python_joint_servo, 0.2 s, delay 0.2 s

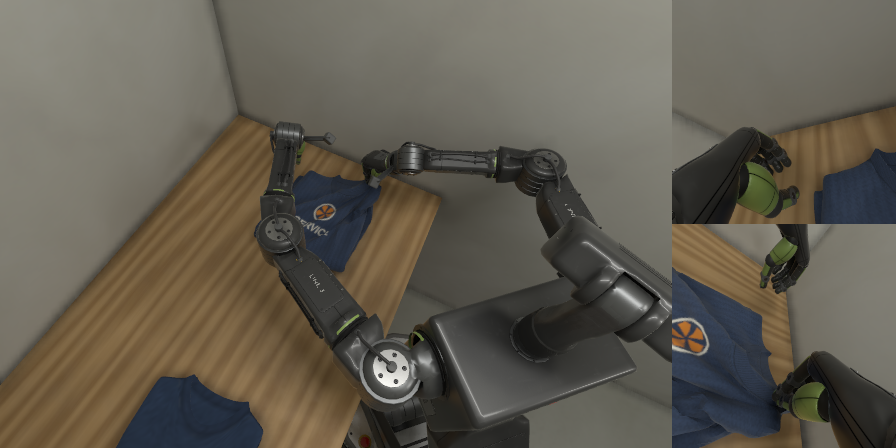R joints 88 14 -99 78 59 -57 53, 595 16 82, 2 -6 -100, 93 38 0, 0, tips 13 49 124, 22 50 126, 2 47 125, -12 47 121, -28 49 110. L joints 85 24 -88 43 83 -50 6, 722 211 109, 0 0 -100, -97 25 0, 25, tips 15 -27 125, 21 -67 126, 4 -67 125, -13 -68 122, -28 -70 109. Torso joints 366. Base. Camera -4 356 984, 46 -19 -87, -28 -96 5
right.servo_j([1.538, 0.249, -1.733, 1.367, 1.022, -0.991, 0.923])
right.gripper.move(0.000)
right.move_thumb(0.013, 0.049, 0.124)
right.move_index(0.022, 0.050, 0.126)
right.move_middle(0.002, 0.047, 0.125)
right.move_ring(-0.012, 0.047, 0.121)
right.move_little(-0.028, 0.049, 0.110)
left.servo_j([1.492, 0.414, -1.527, 0.752, 1.442, -0.877, 0.106])
left.gripper.move(0.025)
left.move_thumb(0.015, -0.027, 0.125)
left.move_index(0.021, -0.067, 0.126)
left.move_middle(0.004, -0.067, 0.125)
left.move_ring(-0.013, -0.068, 0.122)
left.move_little(-0.028, -0.070, 0.109)
torso.move(0.366)
base.move(0.000, 0.000, 0.000)

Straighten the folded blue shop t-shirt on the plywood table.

right.servo_j([1.518, 0.228, -1.763, 1.311, 0.990, -0.969, 0.862])
right.move_thumb(0.020, 0.081, 0.106)
right.move_index(0.018, 0.029, 0.115)
right.move_middle(0.005, 0.037, 0.120)
right.move_ring(-0.012, 0.048, 0.121)
left.move_thumb(0.015, -0.026, 0.125)
left.move_ring(-0.012, -0.068, 0.121)
